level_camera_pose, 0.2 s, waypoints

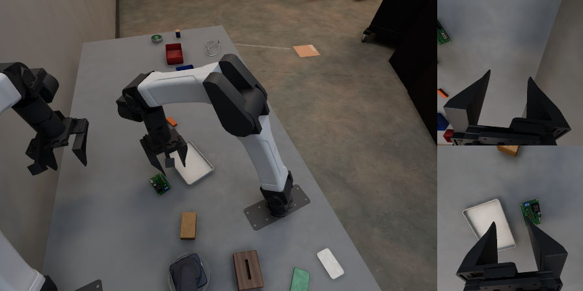R -133 568 344, 8 98 -16, -86 -1 -51, 60. L -405 512 321, 2 100 0, -99 2 -16, 75. Camera 637, 0 80 60, 100 0 0
R467642336508598484414499449060 L399628330502600500401502484075

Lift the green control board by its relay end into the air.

R487641346504600491406501467059 L405629329498600498401499511075
